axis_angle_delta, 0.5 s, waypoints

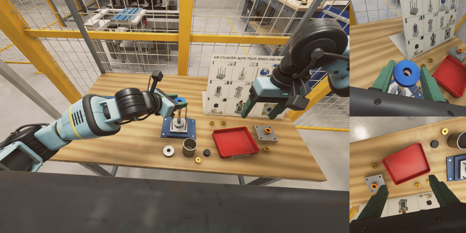R 406 -243 242, 0 0 -100, 0 100 0, 76. L 496 7 200, 61 -62 -50, -71 -70 0, 46. Base. Camera 134 4 558, 62 3 -78, 6 -100 0

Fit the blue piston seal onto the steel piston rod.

right position: 0.0 0.0 0.0
left position: 0.0 -0.1 -6.7; gripper: 4.5
base: 0.0 0.0 0.0
